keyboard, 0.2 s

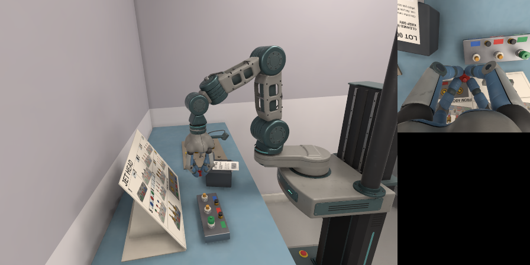R -19 431 730, 0 100 0, -67 0 -74, 17, tips 0 -14 157, 16 0 156, 0 22 157, -20 0 156. Base. Camera 568, -2 35 94, 100 6 0

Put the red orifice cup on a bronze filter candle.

> d9 f2 s44 q2 x15 middle -1 1 0
